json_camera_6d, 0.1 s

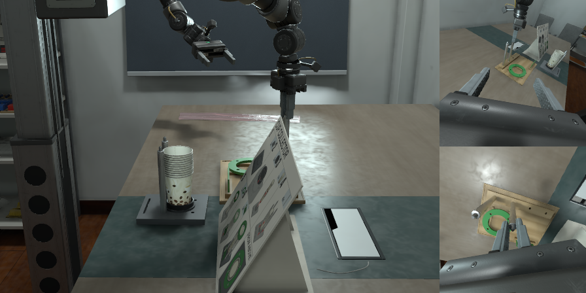R 194 -94 1572, 1 94 33, 50 28 -82, 15. L 1 -294 1890, 43 57 -70, -89 14 -44, 88. Base. Camera 625, -1 -94 -33
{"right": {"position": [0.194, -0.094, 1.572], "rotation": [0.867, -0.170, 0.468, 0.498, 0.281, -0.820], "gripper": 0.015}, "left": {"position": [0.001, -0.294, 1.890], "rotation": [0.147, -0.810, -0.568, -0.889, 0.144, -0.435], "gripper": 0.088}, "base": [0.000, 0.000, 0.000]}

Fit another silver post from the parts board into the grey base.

{"right": {"position": [0.193, -0.113, 1.565], "rotation": [0.867, -0.170, 0.469, 0.498, 0.281, -0.820], "gripper": 0.000}, "left": {"position": [0.000, -0.294, 1.890], "rotation": [0.146, -0.809, -0.569, -0.889, 0.145, -0.435], "gripper": 0.088}, "base": [0.000, 0.000, 0.000]}
